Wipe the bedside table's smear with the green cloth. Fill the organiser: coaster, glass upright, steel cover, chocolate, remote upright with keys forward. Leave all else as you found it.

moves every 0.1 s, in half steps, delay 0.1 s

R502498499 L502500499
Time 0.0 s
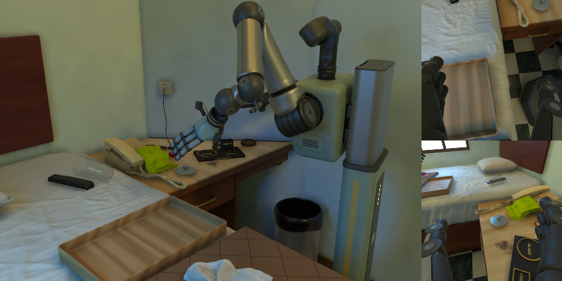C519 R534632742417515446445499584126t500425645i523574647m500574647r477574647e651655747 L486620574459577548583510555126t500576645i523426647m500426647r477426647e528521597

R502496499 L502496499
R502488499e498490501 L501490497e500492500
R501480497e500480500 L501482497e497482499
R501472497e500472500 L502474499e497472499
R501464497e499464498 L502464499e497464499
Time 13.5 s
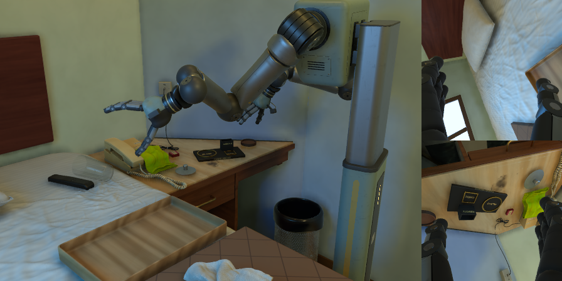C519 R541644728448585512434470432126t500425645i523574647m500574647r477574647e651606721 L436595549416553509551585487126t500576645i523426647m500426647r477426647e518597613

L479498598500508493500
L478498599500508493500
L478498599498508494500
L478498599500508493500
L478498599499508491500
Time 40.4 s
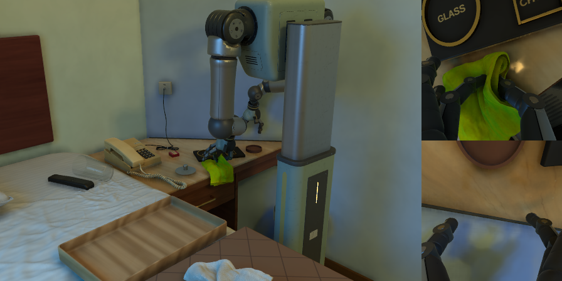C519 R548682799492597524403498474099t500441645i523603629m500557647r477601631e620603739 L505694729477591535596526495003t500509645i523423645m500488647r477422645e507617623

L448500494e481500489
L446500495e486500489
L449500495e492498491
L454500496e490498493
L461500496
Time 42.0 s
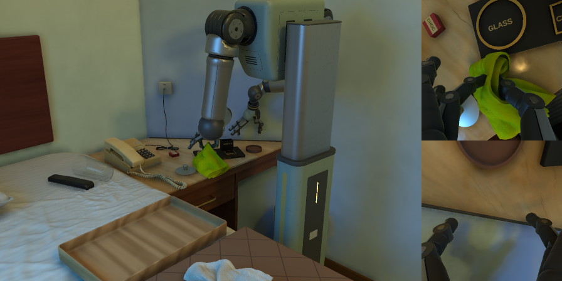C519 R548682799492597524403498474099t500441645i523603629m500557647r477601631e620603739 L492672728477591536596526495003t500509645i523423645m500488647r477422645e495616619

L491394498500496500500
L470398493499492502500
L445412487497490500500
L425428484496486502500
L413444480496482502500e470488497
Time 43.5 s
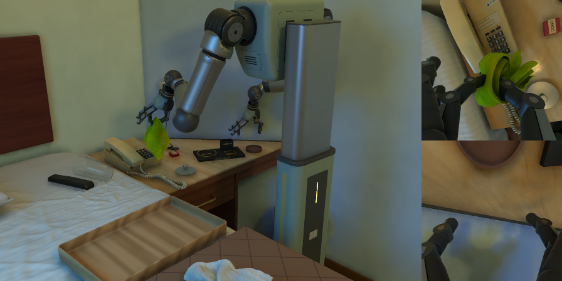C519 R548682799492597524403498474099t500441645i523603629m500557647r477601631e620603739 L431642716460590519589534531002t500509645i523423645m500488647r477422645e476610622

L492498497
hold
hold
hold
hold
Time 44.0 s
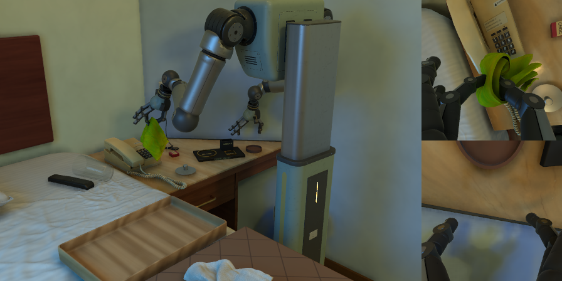C519 R548682799492597524403498474099t500441645i523603629m500557647r477601631e620603739 L430642716459589518588534532002t500509645i523423645m500488647r477422645e475610622

hold
hold
hold
hold
hold
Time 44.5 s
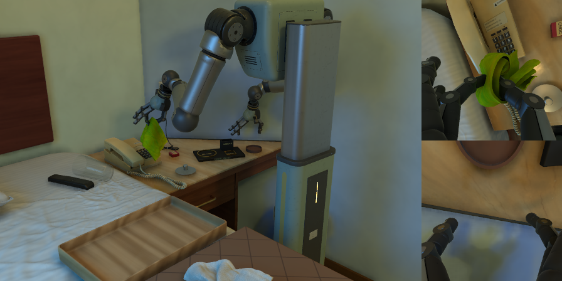C519 R548682799492597524403498474099t500441645i523603629m500557647r477601631e620603739 L430642716459589518588534532002t500509645i523423645m500488647r477422645e475610622

hold
hold
hold
hold
hold
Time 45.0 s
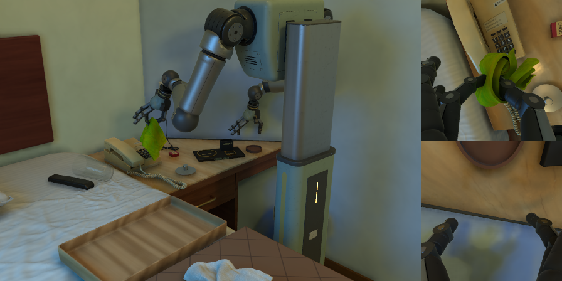C519 R548682799492597524403498474099t500441645i523603629m500557647r477601631e620603739 L430642716459589518588534532002t500509645i523423645m500488647r477422645e475610622

hold
hold
hold
hold
hold
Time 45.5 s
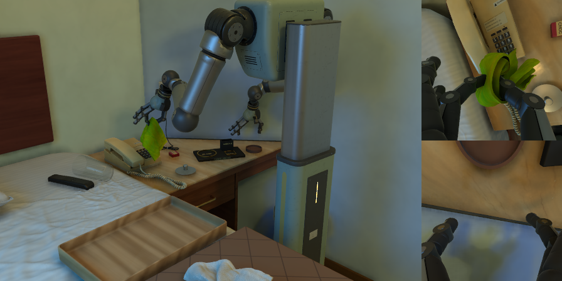C519 R548682799492597524403498474099t500441645i523603629m500557647r477601631e620603739 L430642716459589518588534532002t500509645i523423645m500488647r477422645e475610622

hold
L511518488498492503500
L523540479496484505500
L527558473496478509500
L531566475496476509500
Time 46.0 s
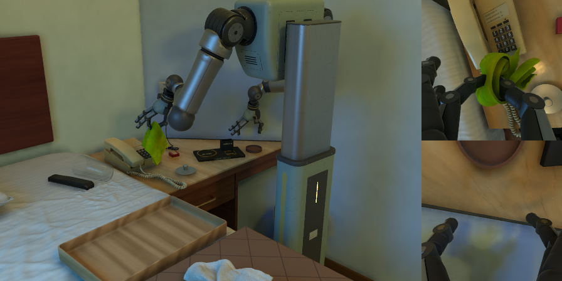C519 R548682799492597524403498474099t500441645i523603629m500557647r477601631e620603739 L434650713454588512584538539002t500509645i523423645m500488647r477422645e469607620

L525568486497482508500
L520562507499490504500
L514558525498496503500
L509554534498500503500
L503546537494504508500
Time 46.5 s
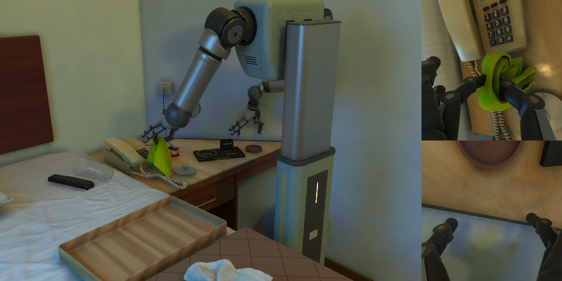C519 R548682799492597525403498474099t500441645i523603629m500557647r477601631e620603739 L438667716448586505577544546002t500508645i523423645m500488647r477422645e470607627

L499540539493506512500
L493528540491506516500
L493524537490506517500
L492520534490506517500
L492520534491506516500
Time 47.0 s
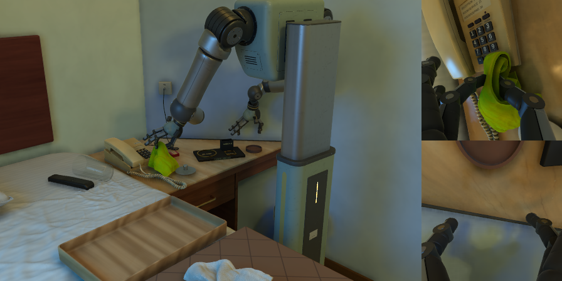C519 R548682799492597524403498474099t500441645i523603629m500557647r477601631e620603739 L436676726437578500572558537002t500508645i523423645m500488647r477422645e473605643

L491518536492504514500
L489520534493504512500
L490518530
L491514528498502503500
L491514526
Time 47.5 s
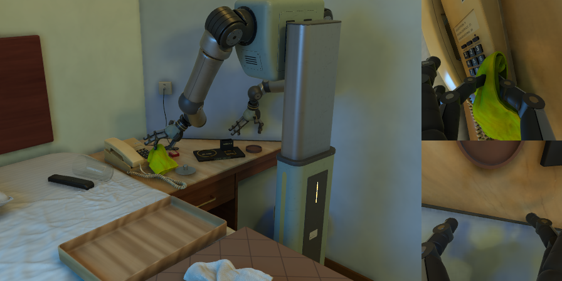C519 R548682799492597524403498474099t500441645i523603629m500557647r477601631e620603739 L433681735430572498567567531002t500508645i523423645m500488647r477422645e480603658

L491512523
L493506512
L499502502
hold
hold
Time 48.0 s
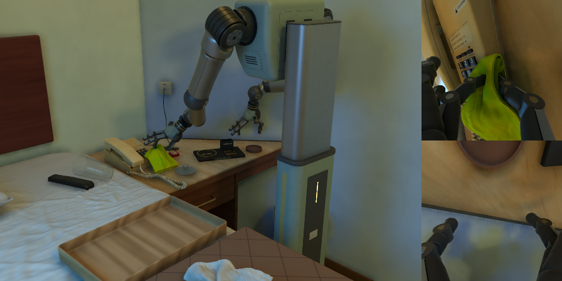C519 R548682799492597524403498474099t500441645i523603629m500557647r477601631e620603739 L432683739430571498567567531002t500508645i523423645m500488647r477422645e483601663

hold
L500500497
L497496500
L492490504
L486486509
L482488514
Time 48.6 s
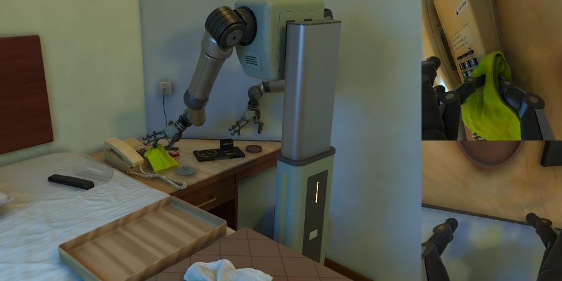C519 R548682799492597524403498474099t500441645i523603629m500557647r477601631e620603739 L431682740430571498567567531002t500508645i523423645m500488647r477422645e483600664

L485492514t500486492i500498499m500525487r500499499
Lt500497496i500490495m500512493r500490495
Lt500513500i500483490m500493498r500486492
Lt500520500i500480487m500484499r500481489
Lt500521500i500486491m500481500r500484489
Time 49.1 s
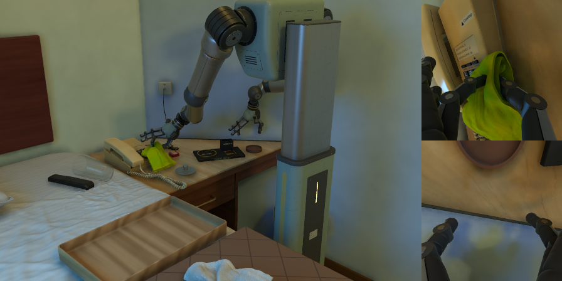C519 R548682799492597524403498474099t500441645i523603629m500557647r477601631e620603739 L429681743430572498567567531009t500514644i523412639m500487645r477412640e483599666

Lt500515500i500491493m500486501r500488491
Lt500507500i500494495m500495501
L500498497t500502500
hold
Lt500496500i500500501m500505499
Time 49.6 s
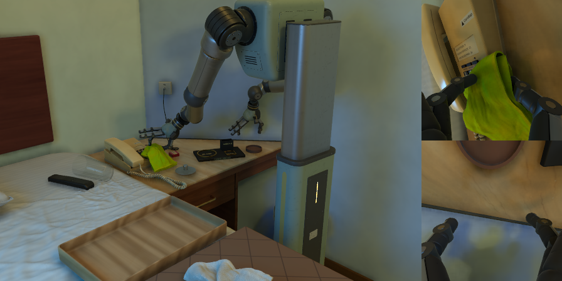C519 R548682799492597524403498474099t500441645i523603629m500557647r477601631e620603739 L429681742430571498567567531041t500530645i523398629m500472647r477398630e483599666

Lt500493499i500505504m500510498r500504503
Lt500494499i500506505m500507498r500507506
Li500507506m500504499
Lm500501500r500506505
Li500498498m500500501r500502501
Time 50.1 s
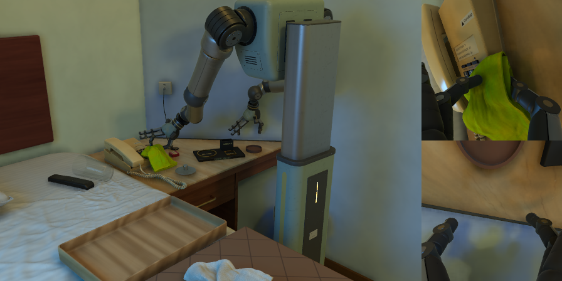C519 R548682799492597524403498474099t500441645i523603629m500557647r477601631e620603739 L429681742430571498567567531027t500525644i523406637m500479645r477403634e483599666

L510490500t500500501m500499501r500499499
L528476506t500504501i500496497m500495501r500496497
L541458508t500508501i500493494m500490501r500493494
L544438508t500510501i500491493m500489501r500493494
L539432504t500508500i500493494r500493494e469492492
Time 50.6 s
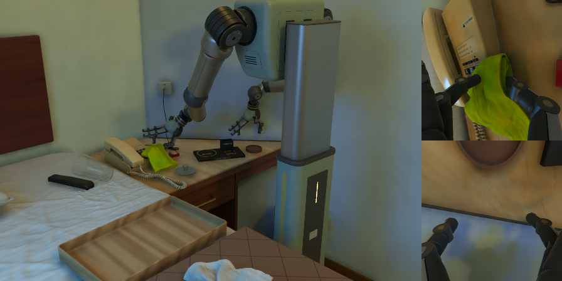C519 R548682799492597524403498474099t500441645i523603629m500557647r477601631e620603739 L435675744430572498568567531037t500528645i523404635m500473646r477404635e481599664

L526440499i500493494
L515458496i500496496r500496496
L507480498r500498498
Lr500499499
hold
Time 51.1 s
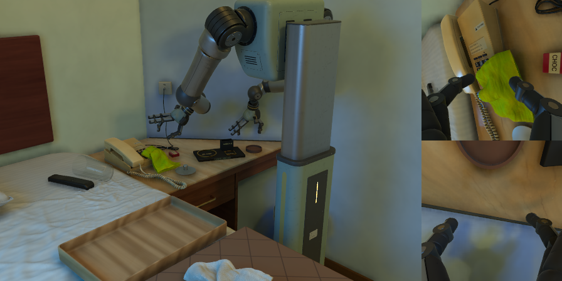C519 R548682799492597524403498474099t500441645i523603629m500557647r477601631e620603739 L441664745430572498568567531049t500535645i523398630m500468647r477398630e476598663

hold
Lt500501501i500501501m500498500r500501501
Lt500511503i500507506m500489502r500507506
Lt500525504i500517512m500475503r500517512
Lt500535501i500524515m500469501r500521514
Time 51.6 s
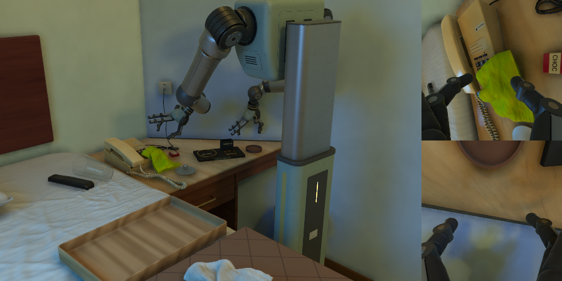C519 R548682799492597524403498474099t500441645i523603629m500557647r477601631e620603739 L441664745430572498568567531068t500543648i523404634m500457649r477404634e476598663

Lt500532497i500522512m500472498r500520511
Lt500522496m500482497r500515507
Lm500488498
Lm500494499
Lt500502499m500497499
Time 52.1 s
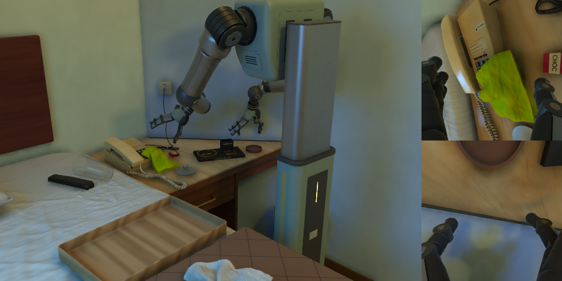C519 R548682799492597524403498474099t500441645i523603629m500557647r477601631e620603739 L441664745430572498568567531126t500575645i523425646m500426647r477425646e476598663

R501498488500496500500 L492494487501498498500t500498500i500505501m500503500r500504501
R504498471500488500500 L477488468502492494500t500494500i500508501m500507500r500507501
R508496449500478500500 L456480445504488488500t500491500i500511501m500510500r500510501
R511496428500468500500 L440474426506484485500t500489500i500511500m500510500r500511500
R511496421500464500500 L433472416506480482500t500491499i500504499m500503499r500508499
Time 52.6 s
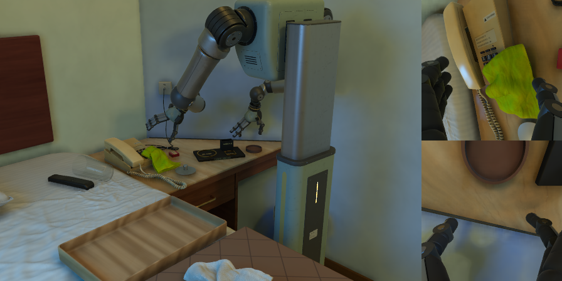C519 R550682789488597523409498459099t500441645i523603629m500557647r477601631e627602736 L432660735436577495570560539112t500567646i523437647m500437647r477436647e468599653

R511498421500464500500 L431472414506478482500t500496499i500503499m500503499r500503499
R511498431500468500500 L430472413505478484500t500501499i500502499m500502499r500501499
R509498447500476500500 L431474414503478482500t500501500i500502500
R505498466500484500500 L431474414503478482500t500501500i500502500m500501500r500501500
L430474413502476484500t500494501i500504501m500504501r500504501
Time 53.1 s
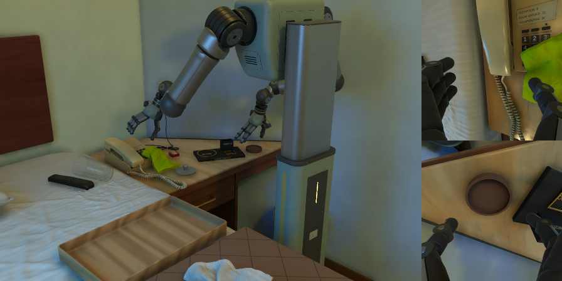C519 R552681773483597519422499438099t500441645i523603629m500557647r477601631e637600733 L414653711452587487569546555106t500564645i523441646m500440646r477440646e462601636

L430474416502476484500t500497500i500500501m500501500r500501500
L429472415501478486500i500499500
L431474414501478486500m500499500r500499500
L431474414499476484500r500499500
L430474413499476484500m500499500
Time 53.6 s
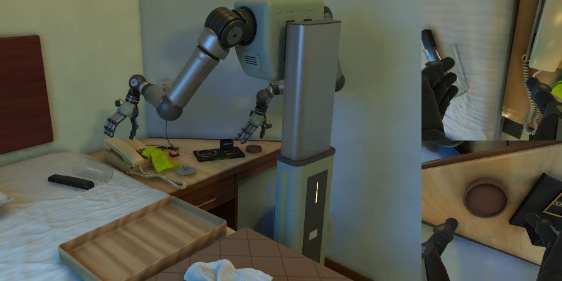C519 R552681773483597519422498437099t500441645i523603629m500557647r477601631e637600733 L395647688470593480562535570102t500561645i523441647m500441647r477441647e459601629

L430476416499476484500
L430482413498476486500
L430488413497476488500
L428496412495476486500
L429506415495476486500
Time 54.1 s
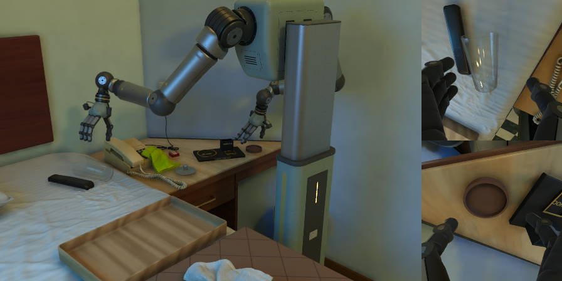C519 R552681773483597519422498437099t500441645i523603629m500557647r477601631e637600733 L376643665489596473549529582102t500561645i523440646m500441647r477441647e452594630

L440510426496480489500
L456508442496484492500
L473504463498490496500
L489498482
L501496496500498500500
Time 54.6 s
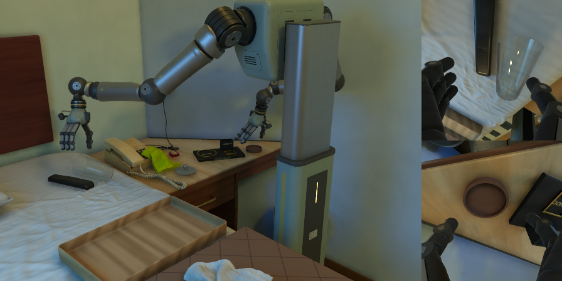C519 R551681773483597519422498437099t500441645i523603629m500557647r477601631e637600733 L365646652499596470541527587102t500561645i523440646m500441647r477441647e446587634

L503498500
hold
hold
hold
hold
R503500500 L506496499
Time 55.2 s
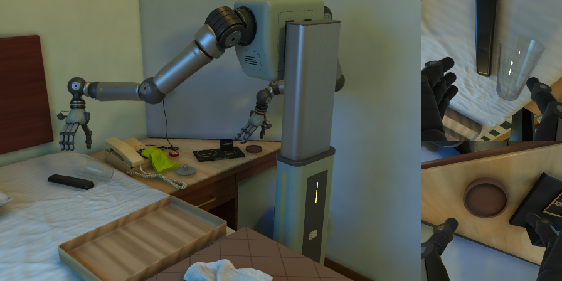C519 R552681773483597519422498437099t500441645i523603629m500557647r477601631e637600733 L365646652500596470540527587102t500561645i523440646m500441647r477441647e446587635

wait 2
R503498500
hold
R503502500
R505520504
R508540509
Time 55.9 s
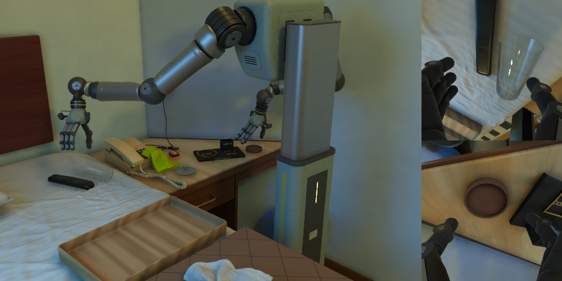C519 R552682773483597519422498437099t500441645i523603629m500557647r477601631e637600733 L366646652500595470540527587102t500561645i523440646m500441647r477441647e446587634

R508552509 L503498500
R505552504
R503542500
R501526498
R501512498
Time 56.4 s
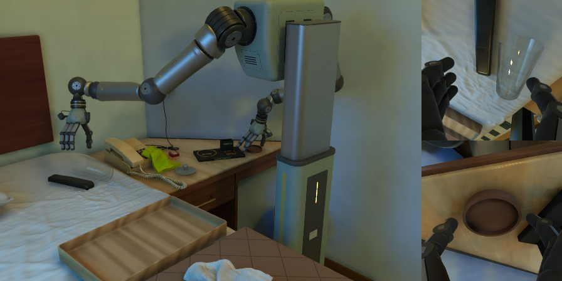C519 R553695775483597519422499437099t500441645i523603629m500557647r477601631e635601733 L366646652500595470540527587102t500561645i523440646m500441647r477441647e446587634

hold
hold
hold
R501500498t500503501m500499500r500502498
R502496497t500507501m500496500
Rm500495500
